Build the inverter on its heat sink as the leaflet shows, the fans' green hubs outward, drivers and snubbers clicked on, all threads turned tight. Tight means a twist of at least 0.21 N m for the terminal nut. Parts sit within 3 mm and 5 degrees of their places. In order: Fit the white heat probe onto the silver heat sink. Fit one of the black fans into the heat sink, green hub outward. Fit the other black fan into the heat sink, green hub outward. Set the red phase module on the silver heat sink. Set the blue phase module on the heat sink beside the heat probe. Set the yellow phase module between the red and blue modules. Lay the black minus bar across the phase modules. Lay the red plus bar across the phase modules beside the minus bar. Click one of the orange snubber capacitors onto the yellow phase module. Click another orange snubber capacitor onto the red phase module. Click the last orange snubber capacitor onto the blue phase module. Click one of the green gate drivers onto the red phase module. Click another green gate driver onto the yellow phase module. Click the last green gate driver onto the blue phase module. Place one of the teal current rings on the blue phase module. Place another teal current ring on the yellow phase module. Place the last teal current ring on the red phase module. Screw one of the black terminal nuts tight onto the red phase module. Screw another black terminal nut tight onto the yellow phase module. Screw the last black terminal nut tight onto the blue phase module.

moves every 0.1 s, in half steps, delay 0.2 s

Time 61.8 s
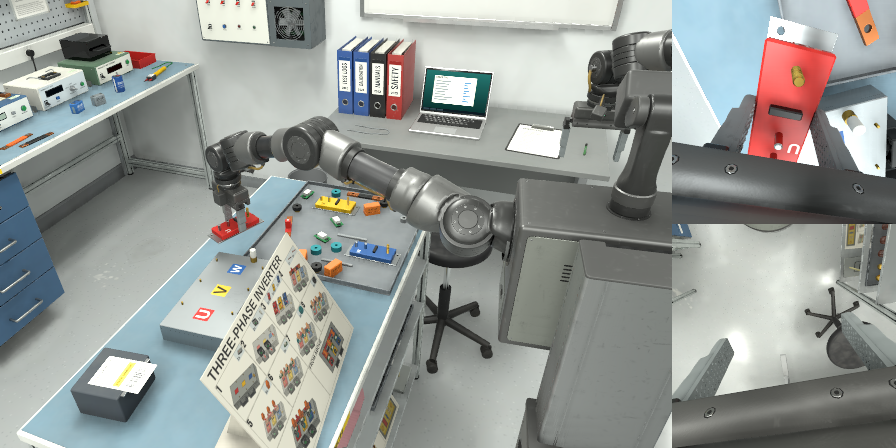C534 R649651535500600500403500526110e682565473 L424706552500600501563500422056e485625512

L468496367498566500500
L478508368498558500500
L484518367498552500500
L490524366498548500500
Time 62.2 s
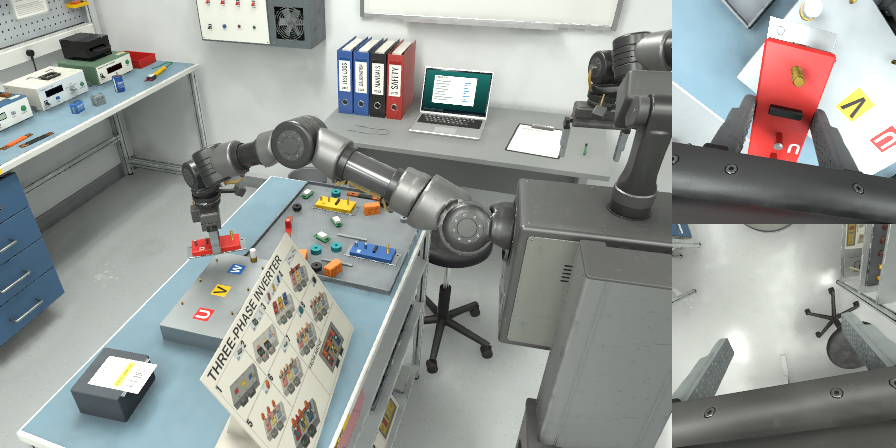C534 R649651535500600499403500526110e682565473 L416705527501600501518501402056e480619500

L496526367500542500500
L501524372500536500500
L505522384498530500500
L507516410498522500500
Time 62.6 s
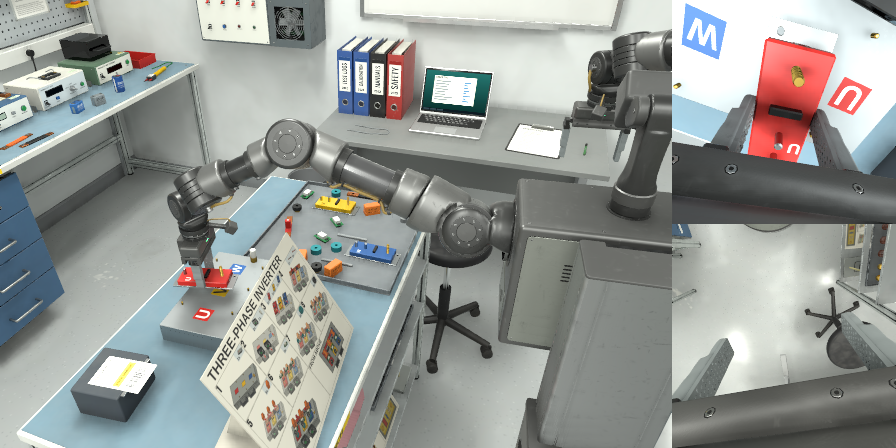C534 R649651535500600499403500526110e682565473 L414711499501600501485501401056e477617493

L507510436498514500500
L503504467
hold
hold
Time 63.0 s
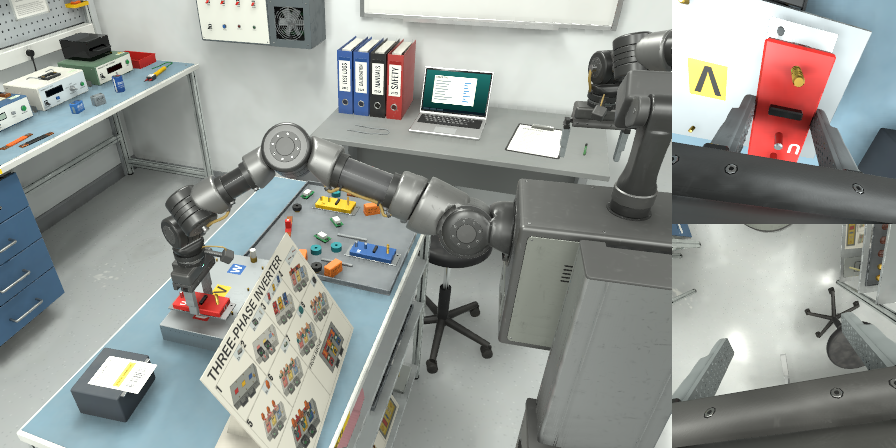C534 R649651535500600500403500526110e682565473 L415715483501600500471500404056e475619489

L502496500500500500500
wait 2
L502500500500502500500
L502506502
L502512500
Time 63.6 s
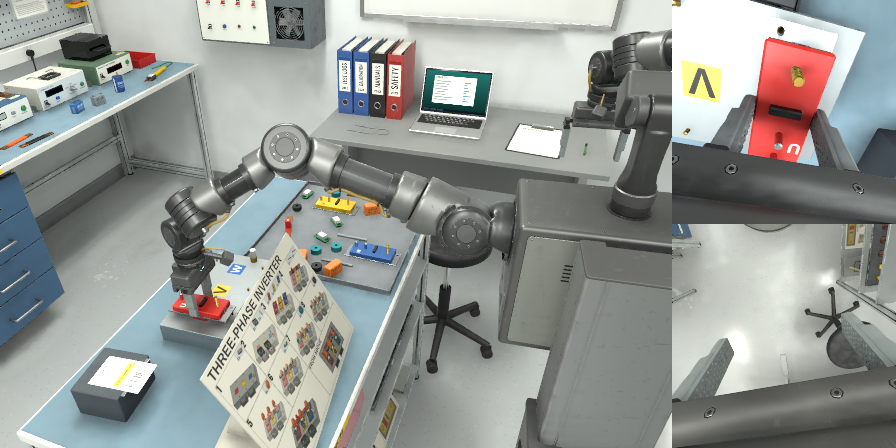C534 R649651535500600500403500526110e682565473 L415715482501600500470500404056e475619489

L500516500
L500518500
L500514500
hold
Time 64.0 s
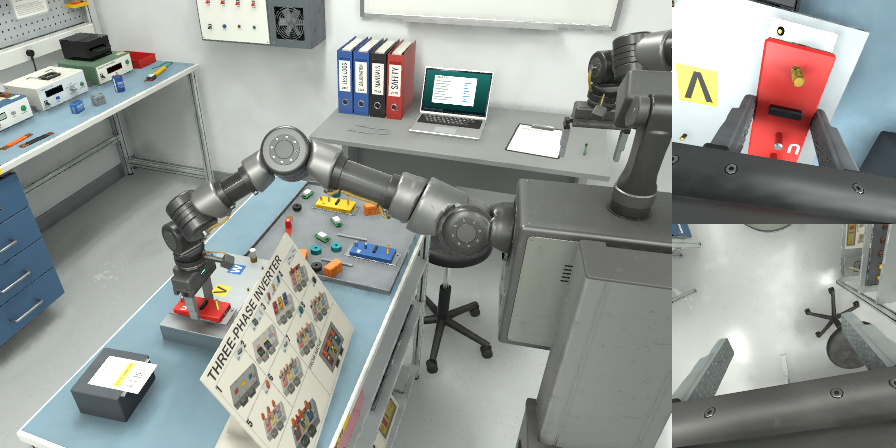C534 R649651535500600500403500526110e682565473 L415718482501600500470500405056e474621489

hold
hold
L502502498500500500511
L502500498
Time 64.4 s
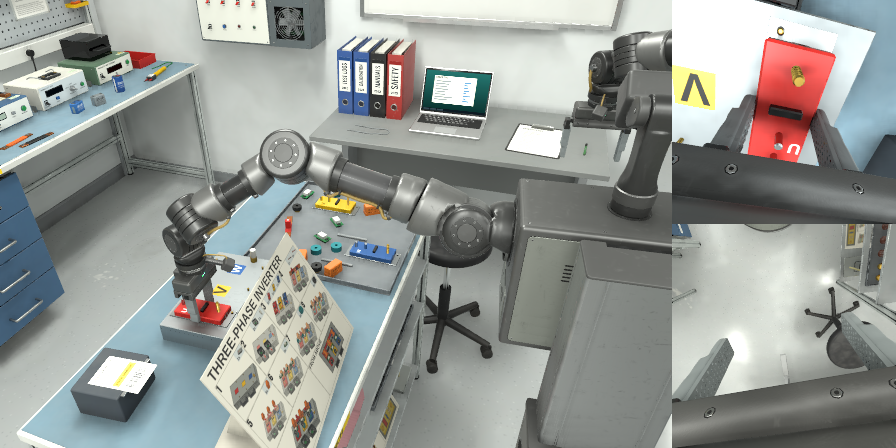C534 R649651535500600500403500526110e682565473 L415719482501600500470501405056e474622489

hold
L500496500
hold
hold
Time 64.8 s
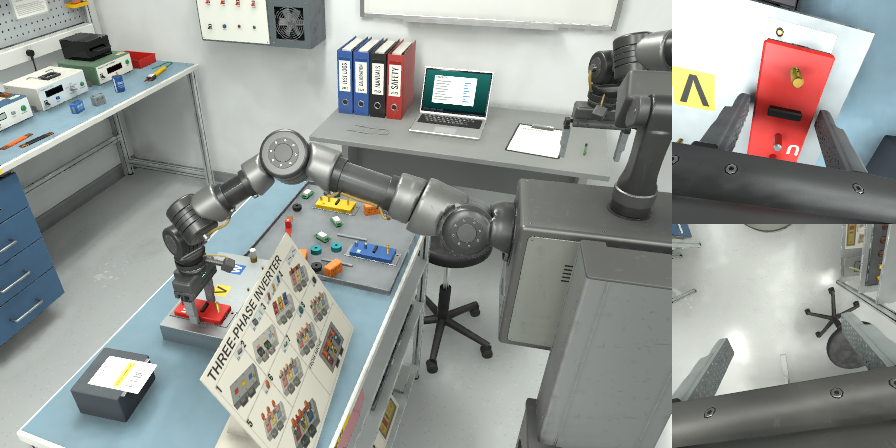C534 R649651535500600500403500526110e682565473 L415720482501600500470501405067e474622489

L500500500
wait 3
L502476502
L503454506500498500500
L510446525500490502500
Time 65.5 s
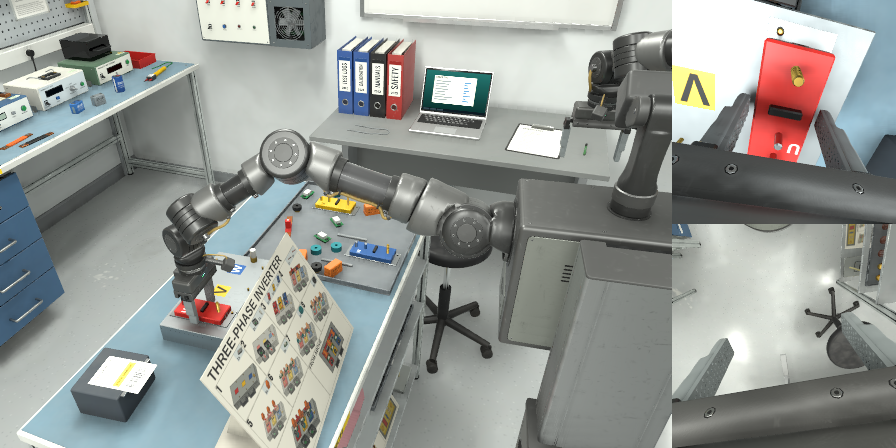C534 R649651535500600500403500526110e682565473 L415719482501600500470500405067e474622489

L519456548500480500503
L532470578500466500500
L543484601500452500500
L555492613500438500500
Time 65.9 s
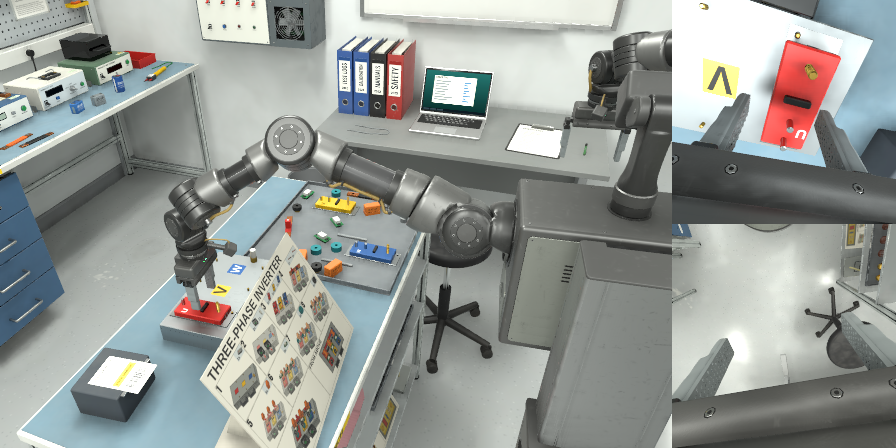C534 R649651534500600500403500526110e682565473 L417710487500600500476500403067e477615492

L561492614500428500500
L566490605500422500500
L569490597500420500500
L572494588500418500500
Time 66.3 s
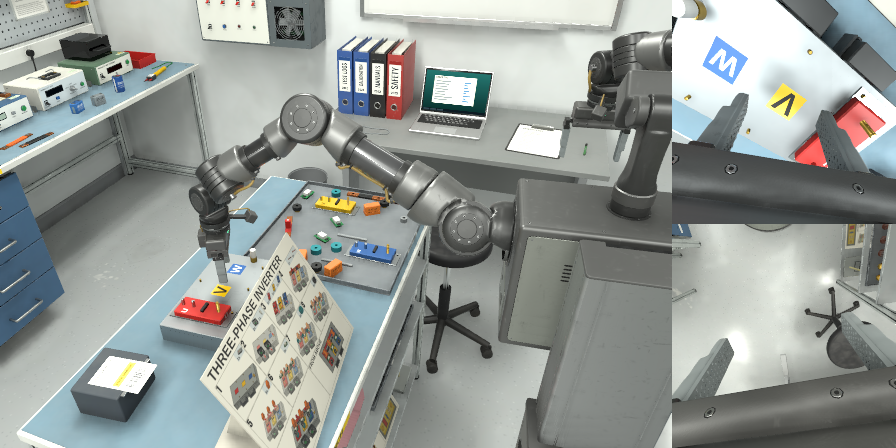C534 R649651535500600500403500526110e682565473 L427708509500600500518500402070e486607502

L573496580500418500500
L573498572502420500500
L574500566502420500500
L577506557500418500500
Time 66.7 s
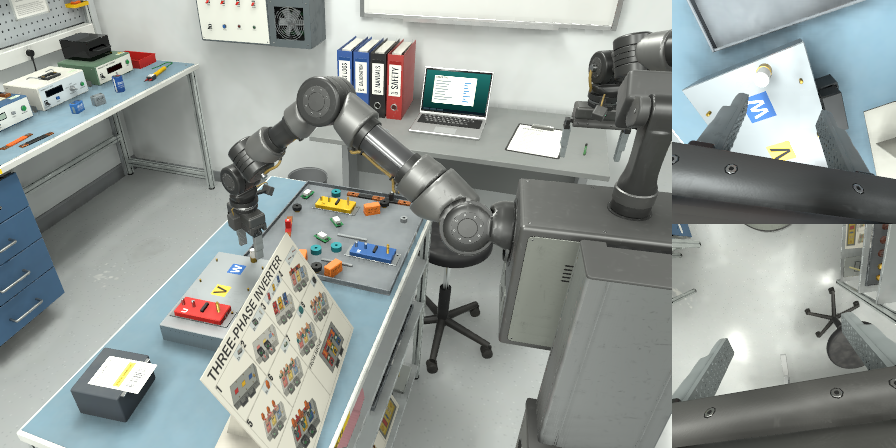C534 R649651535500600500403500526110e682565473 L444707529500600500574500432070e496598509

L583512552500418500500
L586518550500418500500
L590520545500418500500
L595520538500418500500
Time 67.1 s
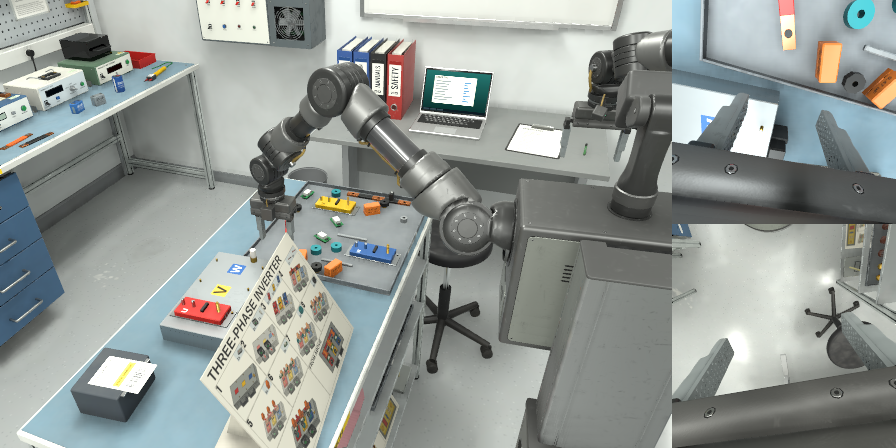C534 R649651534500600500403500526110e682565473 L458708540500600500597501476070e500595511

L602520533500418500500
L609520528500420500500e500500500
L617522523500420500500e485510494
L622524518502422500500
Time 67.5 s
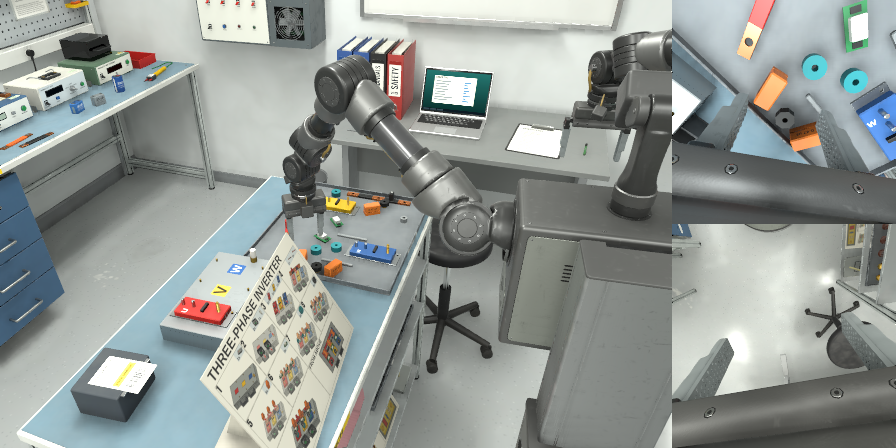C534 R649651535500600500403500526110e682565473 L477713548499600500594501534070e504593513

L625526512500426500500e501520518
L620526506500438500500e504524526
L611524502500450498500e513522530
L587520497500464498500
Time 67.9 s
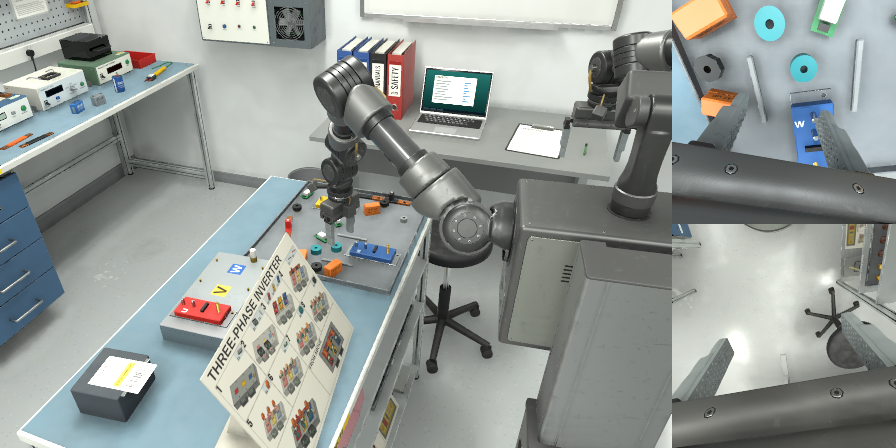C534 R649651534500600500403500526110e682565473 L501718552499600500562501578070e503596515

L560516495500476498500
L530508498500488500500
hold
L500500500
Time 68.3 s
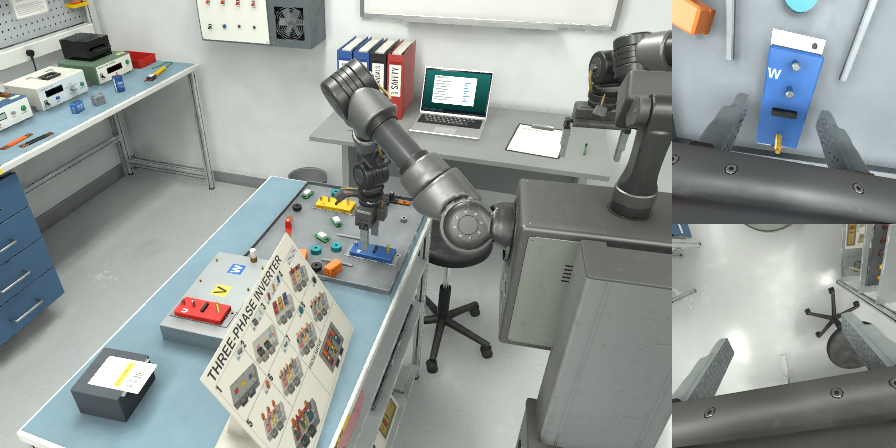C534 R649651535500600500403500526110e682565473 L521722552499600500537501593070e507600521

hold
hold
L500518500
L500536500
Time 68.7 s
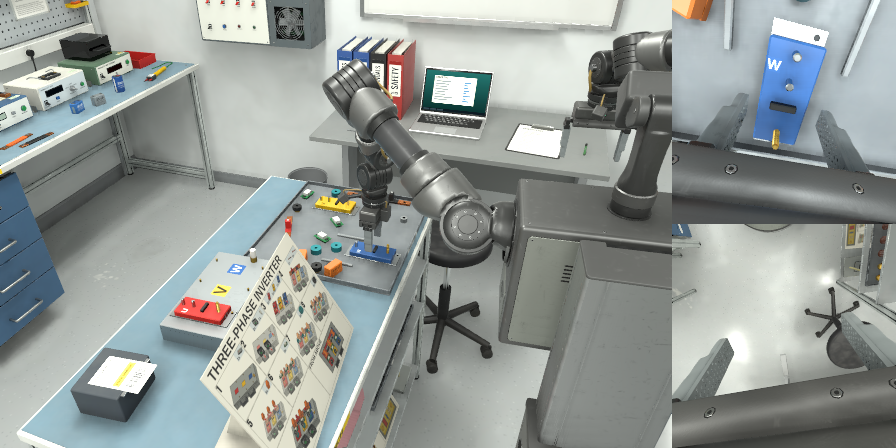C534 R649651535500600500403500526110e682565473 L521722552499600500537501593070e507600521

L498542500
L498536500502500500460
L500522500502500500460
L502510498500500500460
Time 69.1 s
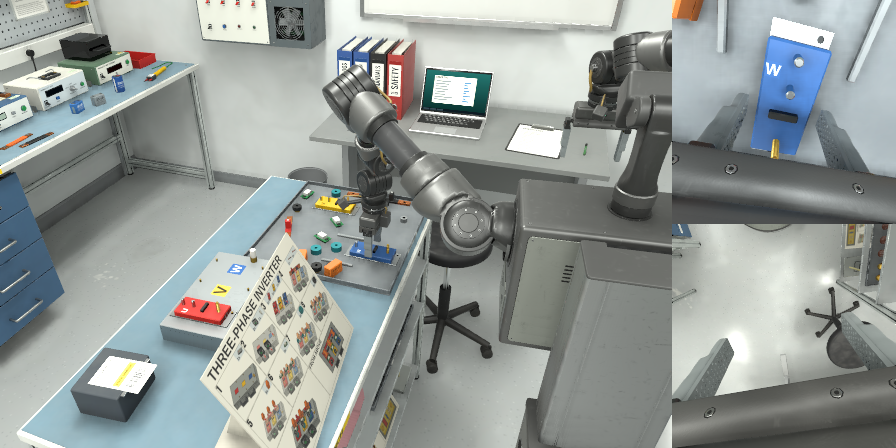C534 R649651535500600500403500526110e682565473 L521729553499600500537501593070e506605525

L502502498500500500460
L502502498500500500490
L500502500500500500490
L500502500500500500490
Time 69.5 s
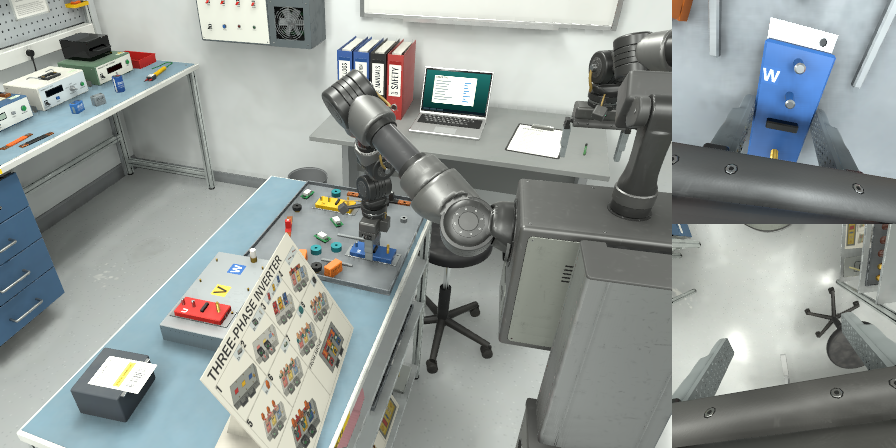C534 R649651534500600500403500526110e682565473 L521731552499600500537500593056e506606525

hold
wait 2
L496478499
L485456496
L458440488
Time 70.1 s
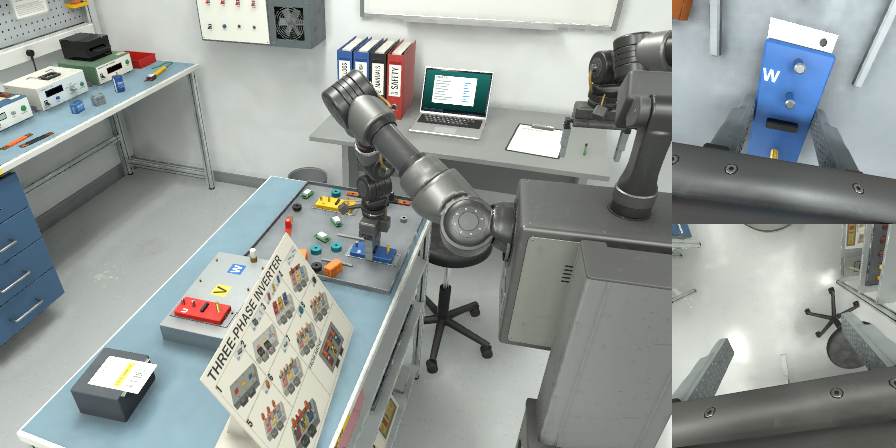C534 R649651535500600500403500526110e682565473 L520730552499600500537500593056e506606524

L428438478500498500500e464458435
L399444471e457466426
L382454467500496500500e456474424
L375462464e459480427
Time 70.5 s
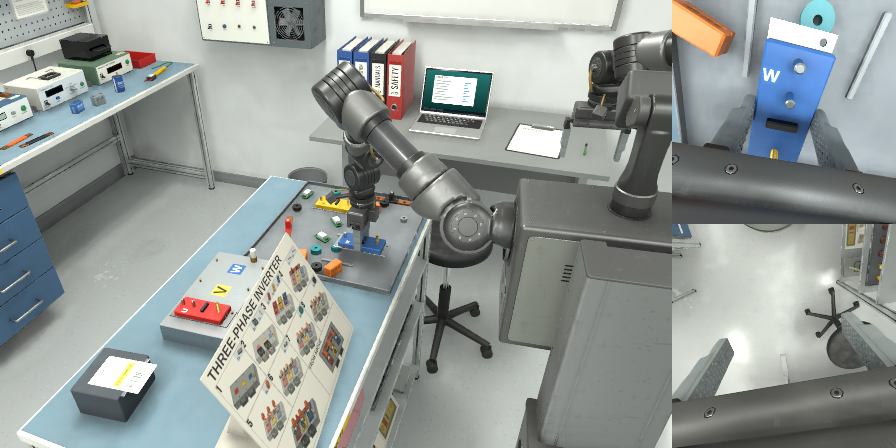C534 R649651535500600500403500526110e682565473 L510719549499600500536500593056e501599516

L373460464500496502500e468484436
L375460464500496502500e478484445
L375458464
L375462464500496502500
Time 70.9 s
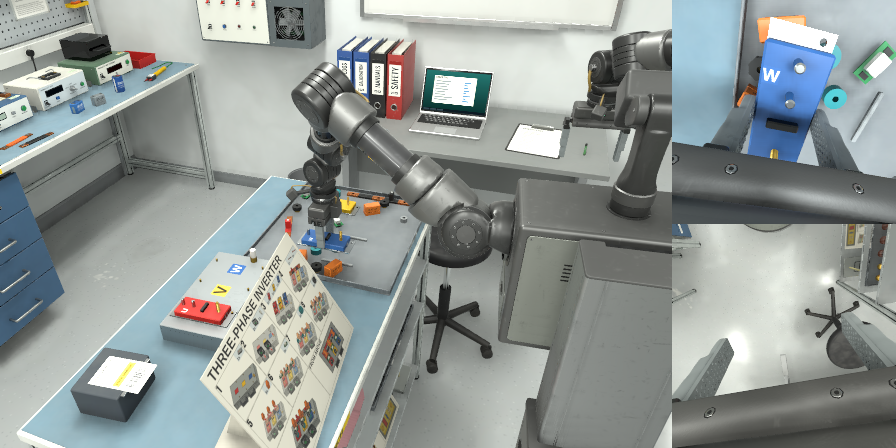C534 R649651535500600499403500526110e682565473 L481711541500600500534500594056e492594498

L371470465
L371482463500496500500
L371492463500496500500
L375504464
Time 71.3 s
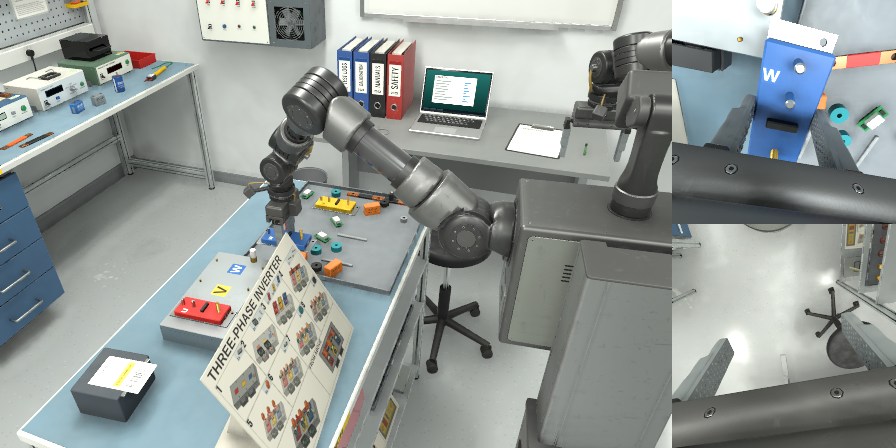C534 R649651535500600500403500526110e682565473 L455705534500600500532500595056e487595491

L384512469500498502500
L407514473
L437512481498498502500
L470504490
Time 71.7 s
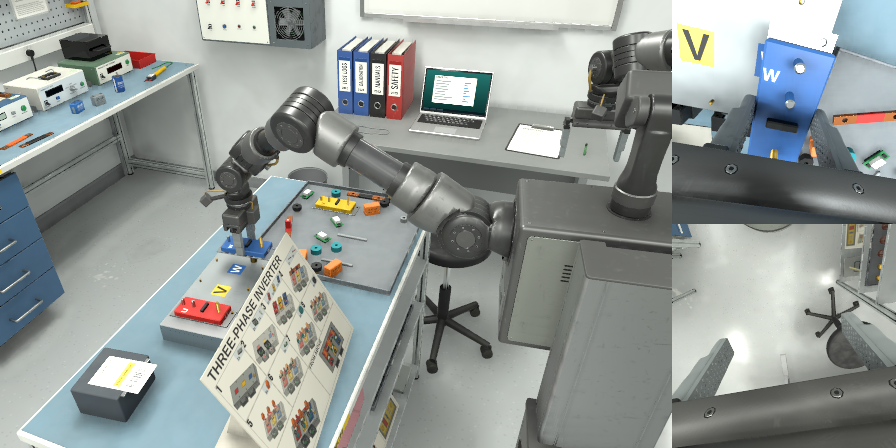C534 R649651535500600500403500526110e682565473 L434707528500600500530500595056e482603490

L491498497
hold
hold
hold
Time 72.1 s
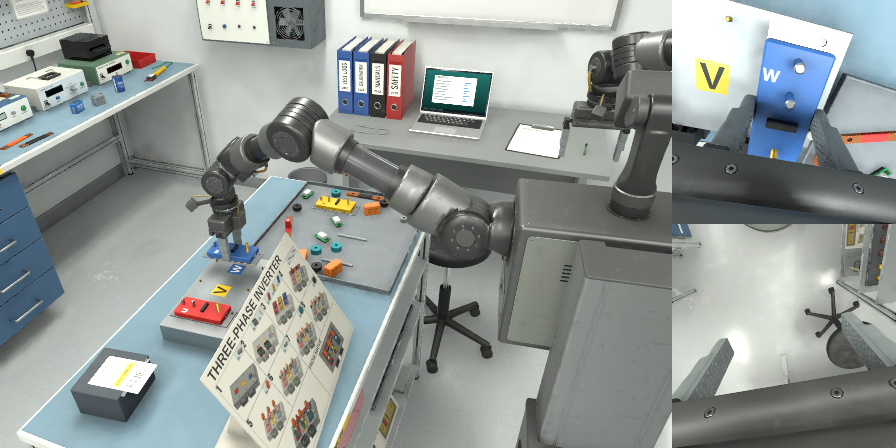C534 R649651535500600500403500526110e682565473 L428708526500600500530501596056e480608491

L502512498
L504526497
L504534497
L504532499
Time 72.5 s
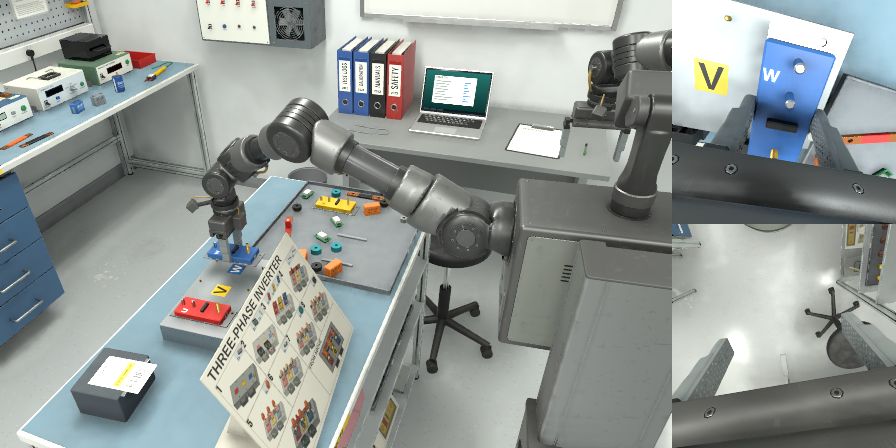C534 R649651535500600500403500526110e682565473 L428710526500600499530501596056e480609491

L504528499
L502520500
L502518500
L502518498
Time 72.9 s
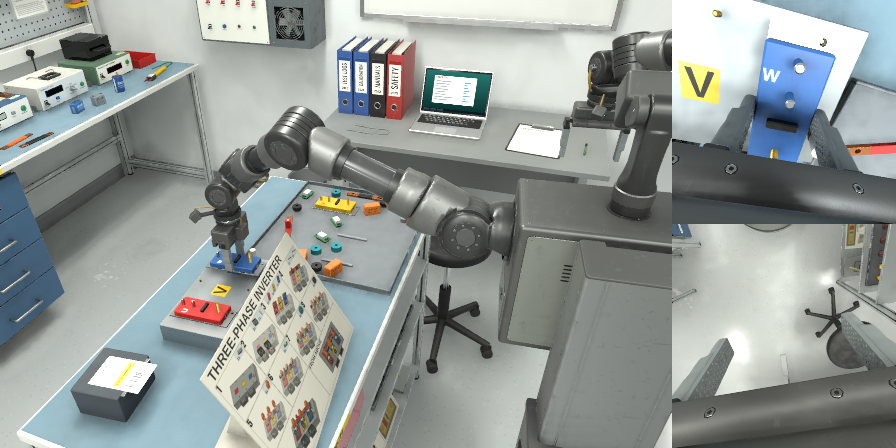C534 R649651535500600500403500526110e682565473 L428717526500600499529501596056e478613492

hold
hold
L500504500
hold
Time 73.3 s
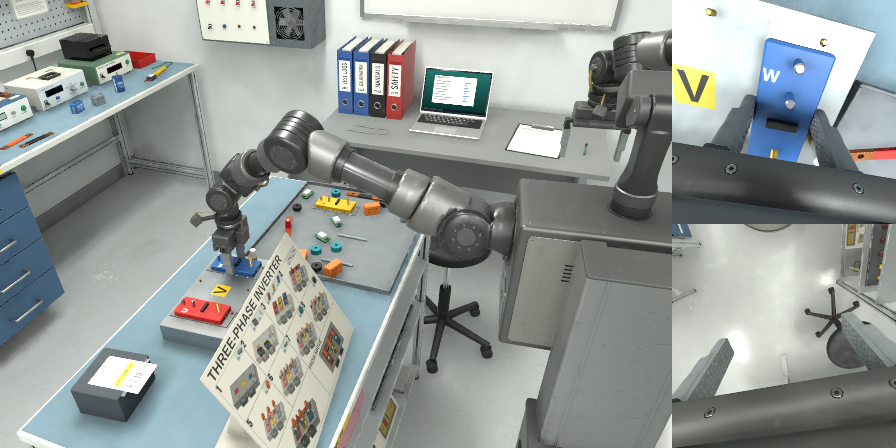C534 R649651534500600500403500526110e682565473 L428719526500600500530500596056e477616492

hold
L500502500500500500511
hold
L500500500
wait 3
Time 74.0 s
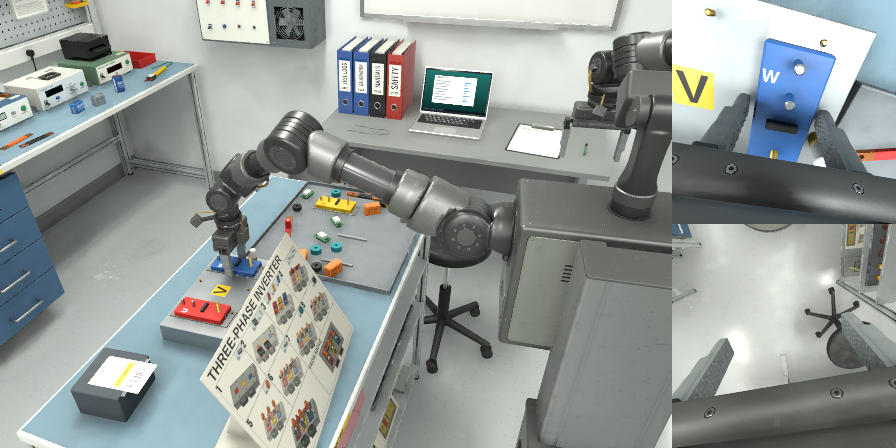C534 R649651535500600500403500526110e682565473 L428720526500600500530500596067e477616492

hold
hold
hold
L502478502
L507456507
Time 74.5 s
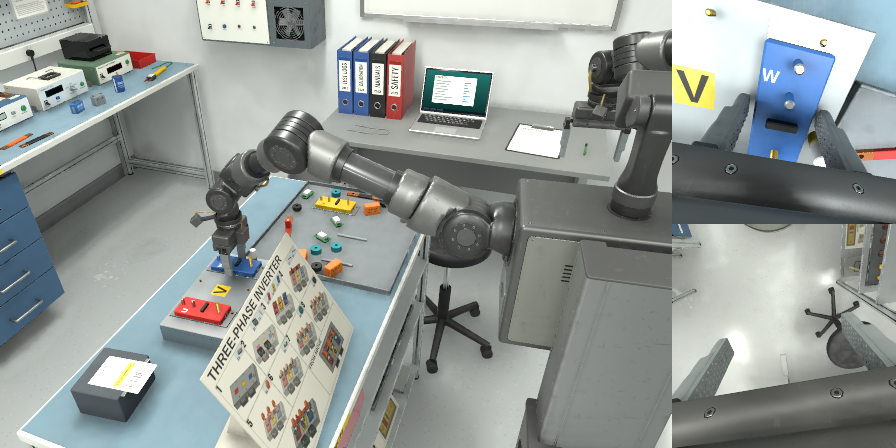C534 R649651535500600500403500526110e682565473 L428720526500600500530500596067e477616492

L520444525
L535448545500502500503
L555460571500504500500
L573478586500504500500
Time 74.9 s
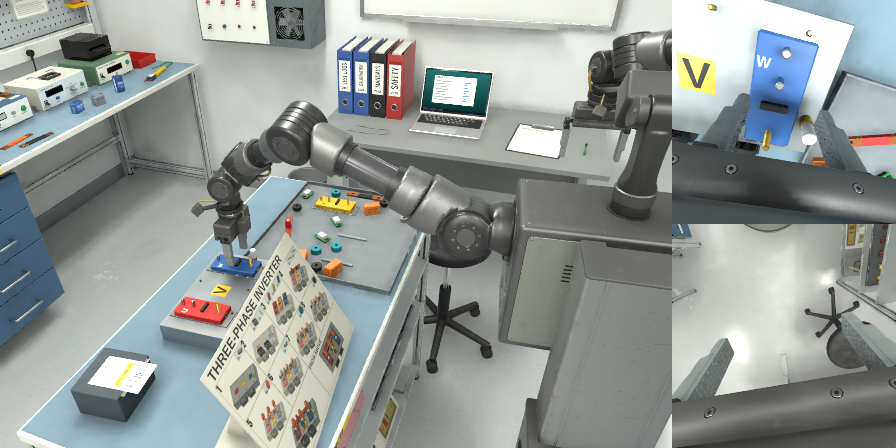C534 R649651534500600500403500526110e682565473 L432710530499600500530500595067e480609493

L586496590500506500500e538482553
L594508585500506500500
L599522578500508500500
L601534570500508500500
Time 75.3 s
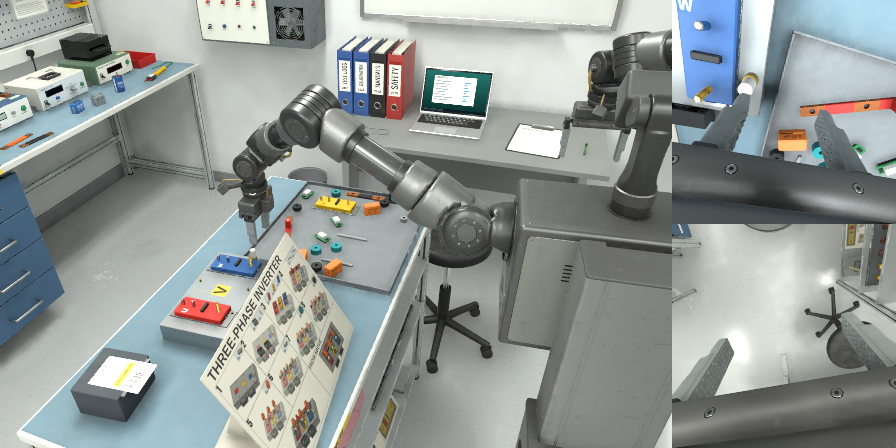C534 R649651535500600500403500526110e682565473 L446708546499600500533501594070e486606501

L606540561502506498500
L607540553502506498500
L606538545502506500500
L600536536500506500500
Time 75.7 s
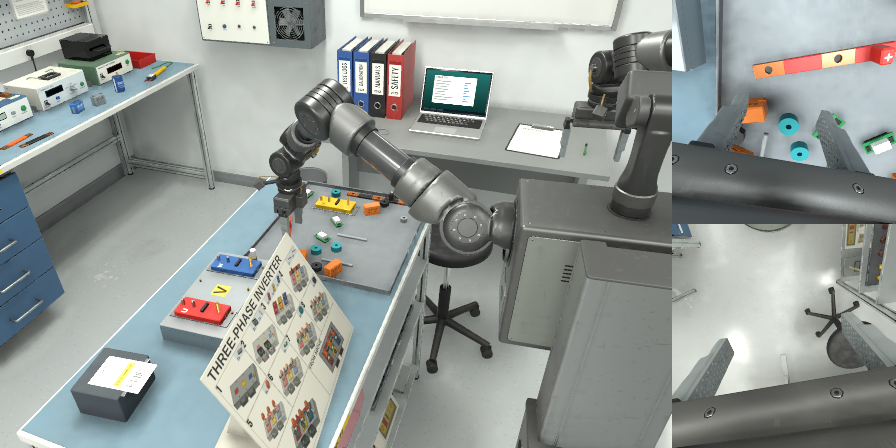C534 R649651535500600500403500526110e682565473 L467715560499600500537500593070e492606511

L580528524
L557520516
L529512508
hold
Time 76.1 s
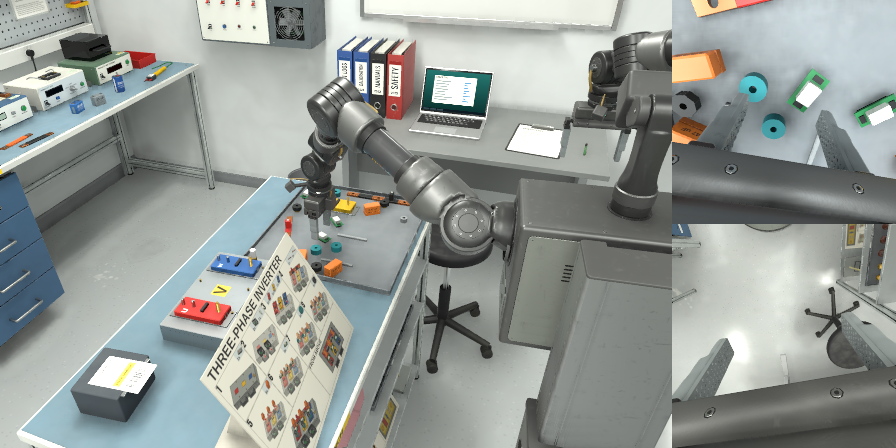C534 R649651535500600500403500526110e682565473 L485722567499600499540501591070e498608519

hold
hold
hold
B503500500
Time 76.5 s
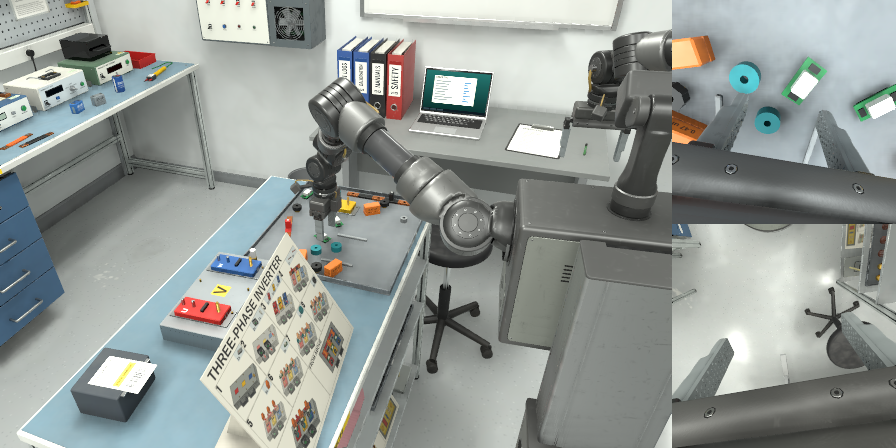C534 R649651535500600500403500526110e682565473 L488723567499600500540501591070e499609521

B512500501
B525500503
B539500506
B550500508
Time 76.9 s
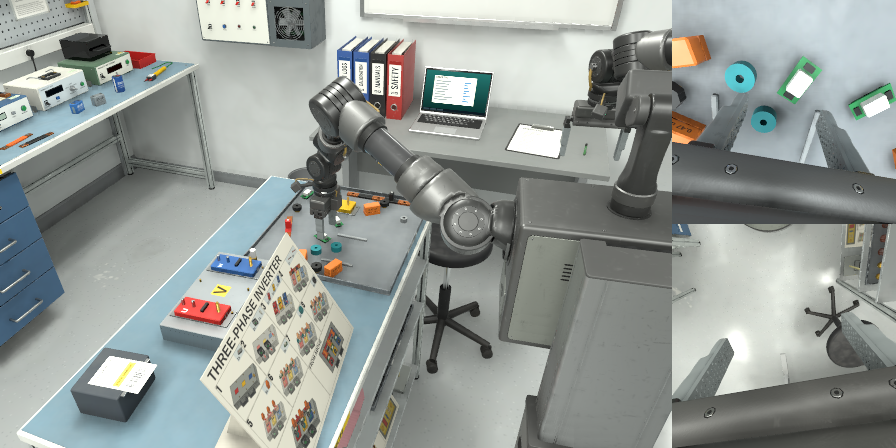C534 R649650536500600500403500526110e682565475 L488722569500600500540500591070e500609522

B558501508
B563501509
B565501508
B562500506
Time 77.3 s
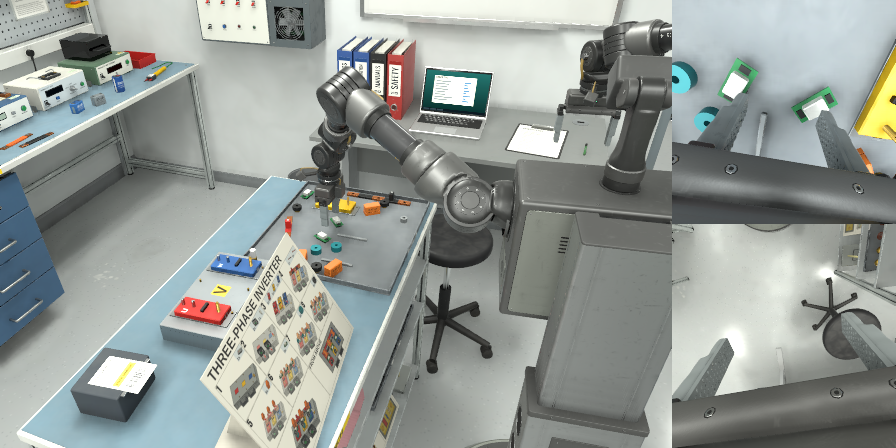C534 R653651559500600500403500524110e686565495 L491723588499600500538500592070e503609539

B559500506
B551500507
B540500506
B528500504
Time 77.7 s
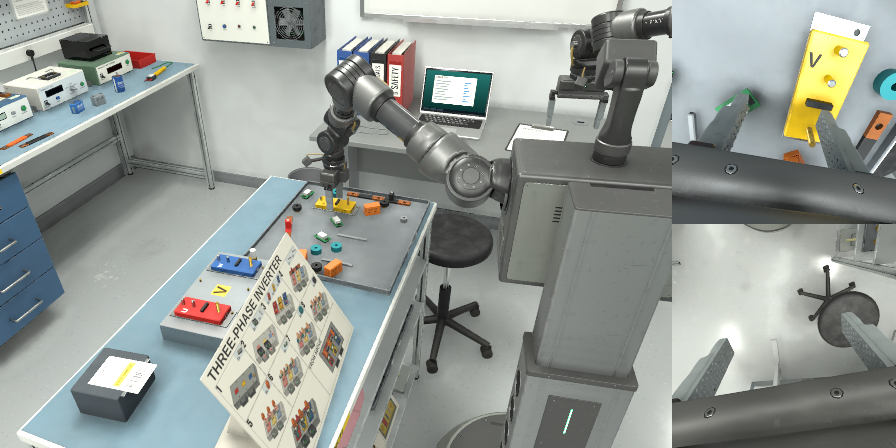C534 R657651585500600499402500522110e691565521 L494723611499600500537501593070e507609562

B514500502
hold
hold
hold
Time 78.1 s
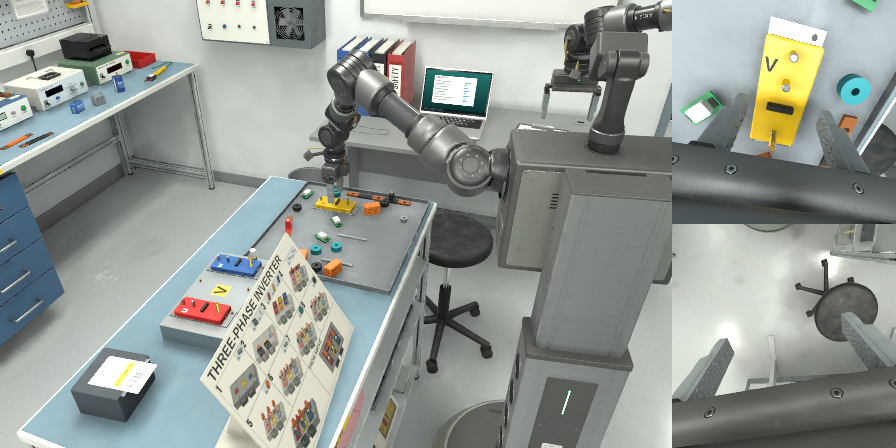C534 R657651595500600499402500521110e693565535 L494723619499600499536501593070e508609572

hold
hold
hold
hold
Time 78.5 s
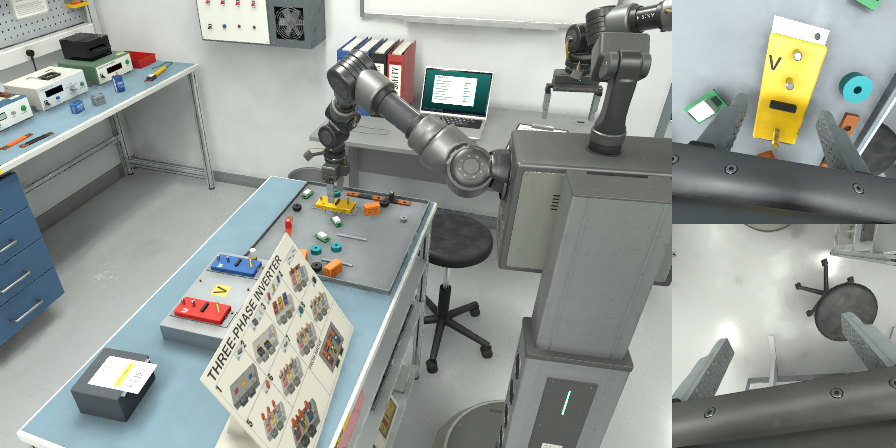C534 R657651594500600500402500521110e693565535 L495723619499600500536500593070e508609572

hold
hold
hold
L500518500
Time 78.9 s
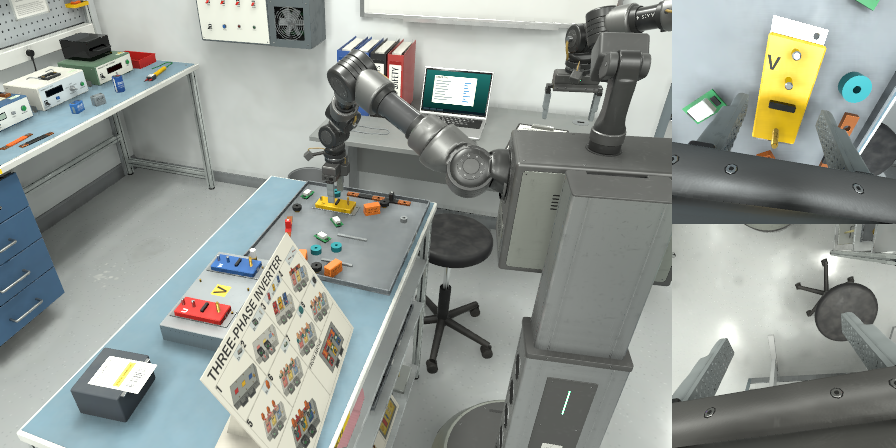C534 R658651594500600500402500521110e693565534 L495723619499600500536500593070e509609573

L498534498
L497540496
L498536498500500500460
L500522500500500500460
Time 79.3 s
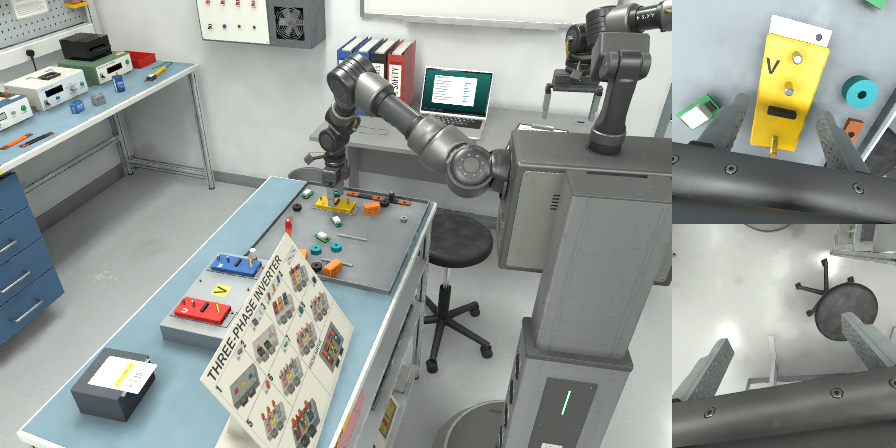C534 R658651594500600500402500521110e693565534 L494727619499600500536501593070e508611574

L500510500500500500460
hold
hold
hold
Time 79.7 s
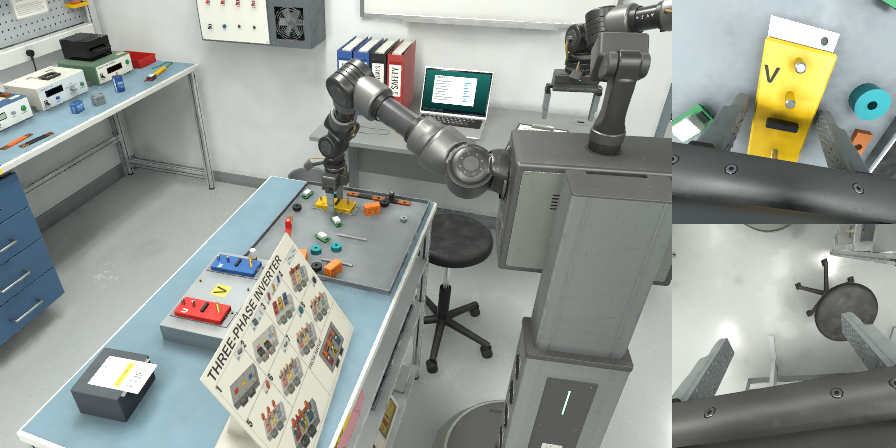C534 R657651594500600500402500521110e693565534 L494731619500600499536501593070e508615575

L500500500500500500460
L500500500500500500490
L500500500500500500490
L500500500500500500490
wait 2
L497476492
L489454483
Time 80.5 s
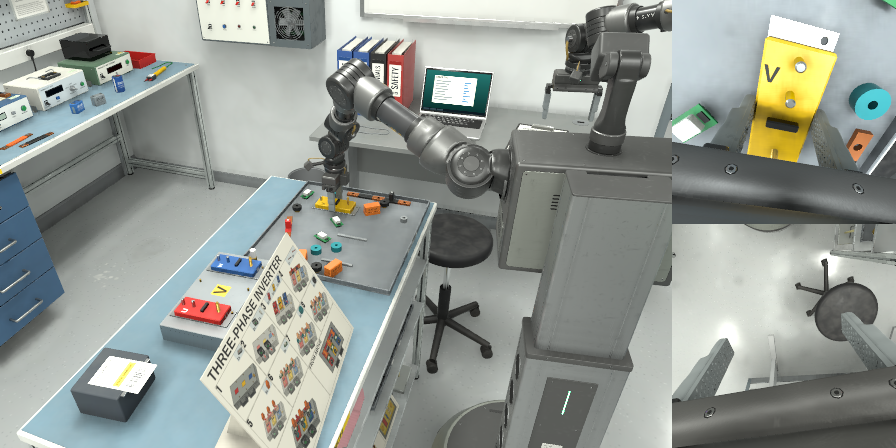C534 R658651594500600500402500521110e693565534 L494731619500600500536500593056e508615575

L473442457
L455444426
L441454400500498500500e463456416
L431464389e467460414
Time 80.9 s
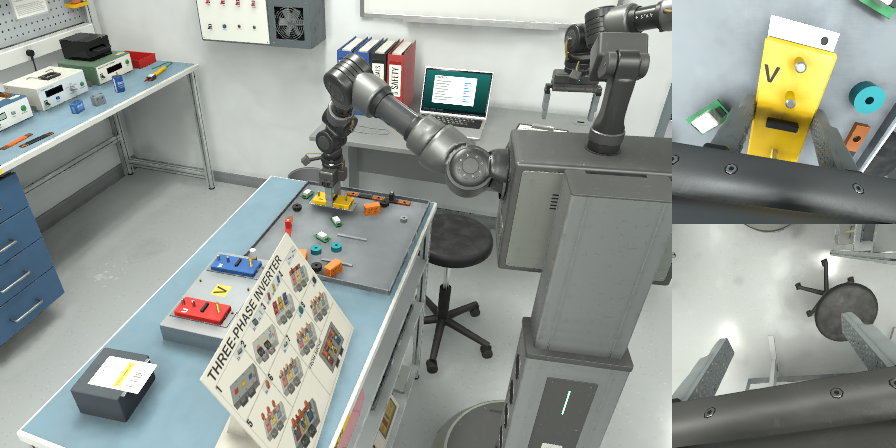C534 R657651595500600499402500521110e693565534 L492724615499600500536500593056e506609570

L428470385e473464415
L429472387498498500500e480468418
L430470385e487468423
L431470387500498500500e492470430
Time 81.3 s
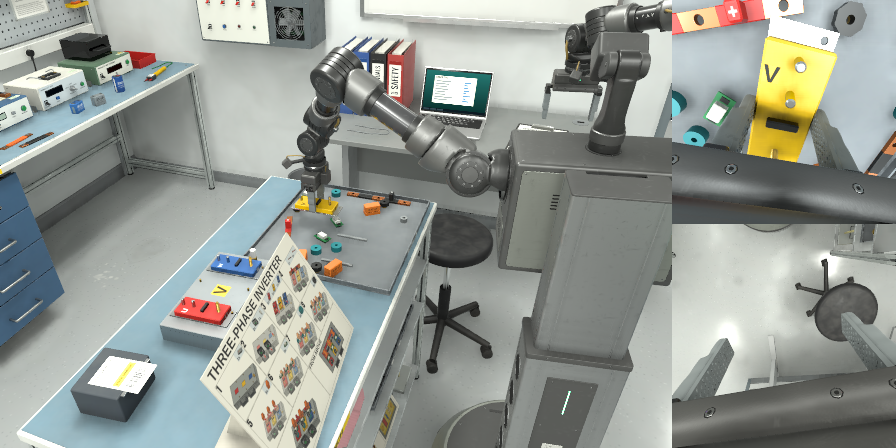C534 R657651594500600500402500521110e693565535 L478717594500600500535500594056e499601552

L428468385500498500500
L428470385
L429470387498496502500
L428470385
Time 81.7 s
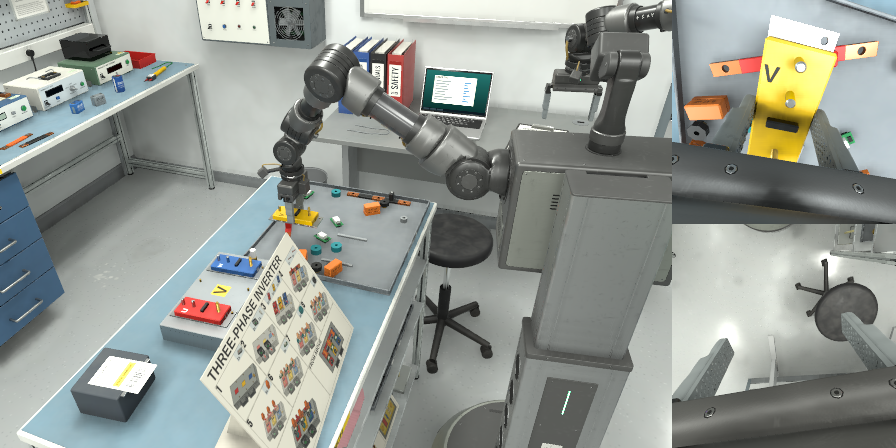C534 R657651594500600500402500521110e693565534 L462711568500600500533500594056e496594533

L431470387
L431470387500498500500
L428476383
L428482383500496500500
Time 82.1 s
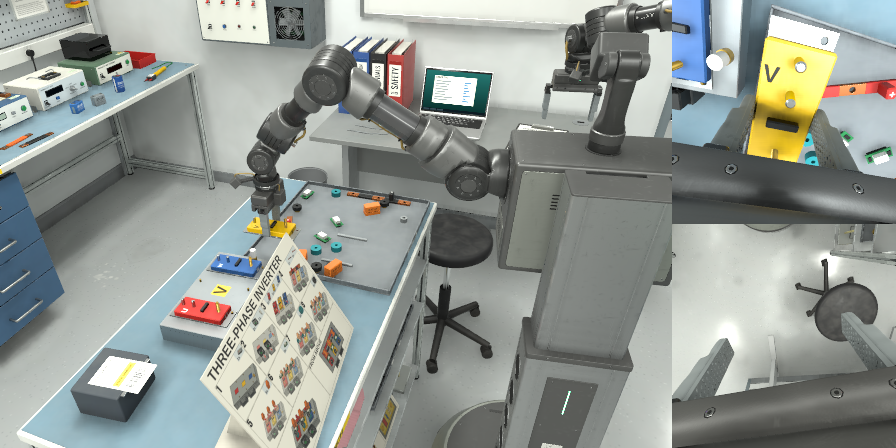C534 R657651594500600500402500521110e693565535 L447705544500600500532500595056e495593522

L428494385
L429504389
L439528402
L449548419
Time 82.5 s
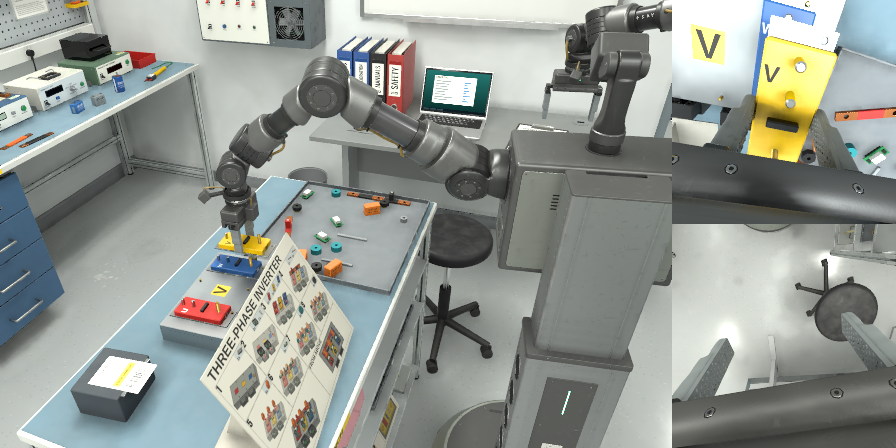C534 R657651594500600500402500521110e693565535 L434703523500600500530500595056e492597514

L463554441
L476542461498498502500
L489522481
hold
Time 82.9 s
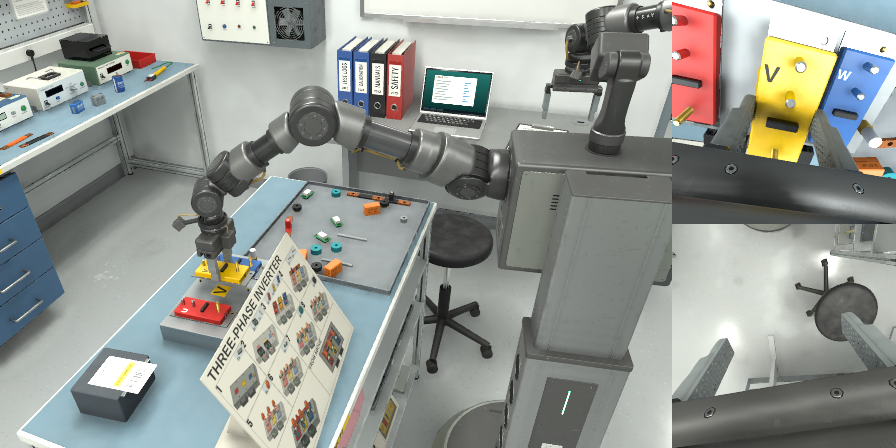C534 R657651594500600500402500521110e693565534 L423711506500600500530500595056e486609507

L502496500
hold
hold
L502506502
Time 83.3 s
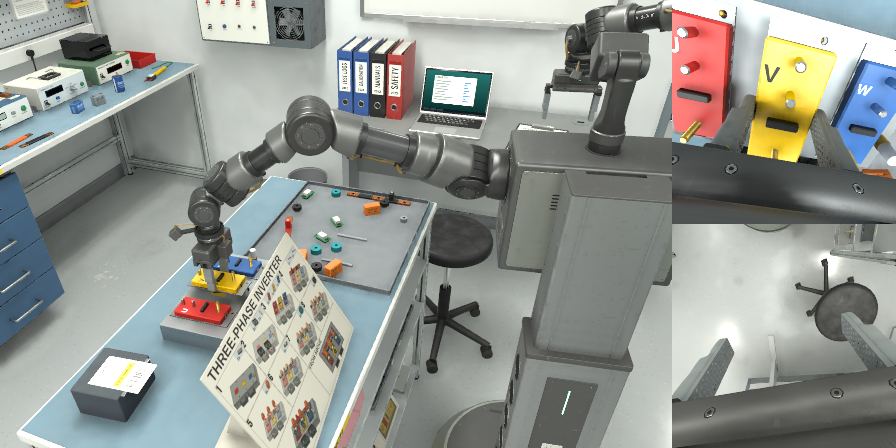C534 R657651594500600500402500521110e693565534 L422714504499600499529501596056e484613506

L503512504
L504516501
L502516500
L502518500
